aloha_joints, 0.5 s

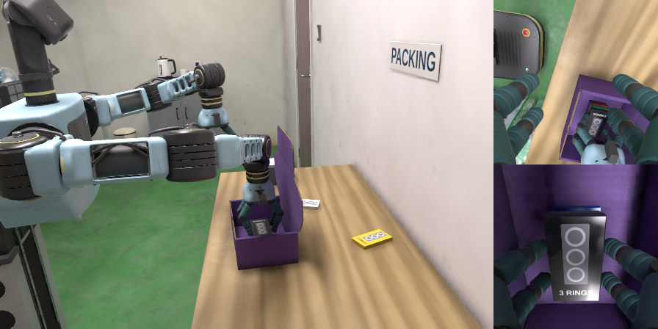R joints 89 10 -105 70 -85 75 66, 521 -15 53, 0 0 -100, -99 11 0, 47, tips 19 -32 131, 19 32 131, -19 32 131, -19 -32 131. L joints 89 46 -75 108 -86 104 71, 442 164 220, 0 0 -100, 99 13 0, 65, tips 19 41 131, 19 -41 131, -19 -40 131, -19 41 131. Torso joints 651. Base. Camera 322 -915 548, 18 93 -33, 97 -21 -7
[1.561, 0.796, -1.301, 1.891, -1.494, 1.822, 1.232, 0.59, 0.019, 0.041, 0.131, 0.019, -0.041, 0.131, -0.019, -0.040, 0.131, -0.019, 0.041, 0.131, 1.561, 0.172, -1.836, 1.221, -1.489, 1.311, 1.149, 0.42, 0.019, -0.032, 0.131, 0.019, 0.032, 0.131, -0.019, 0.032, 0.131, -0.019, -0.032, 0.131, 0.651, 0.000, 0.000, 0.000]

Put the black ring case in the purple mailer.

[1.553, 0.748, -1.283, 1.771, -1.509, 1.812, 0.653, 0.33, 0.019, 0.025, 0.131, 0.019, -0.026, 0.131, -0.019, -0.026, 0.131, -0.019, 0.026, 0.131, 1.555, 0.168, -1.838, 1.212, -1.491, 1.307, 1.145, 0.45, 0.019, -0.034, 0.131, 0.019, 0.034, 0.131, -0.019, 0.034, 0.131, -0.019, -0.034, 0.131, 0.651, 0.000, 0.000, 0.000]
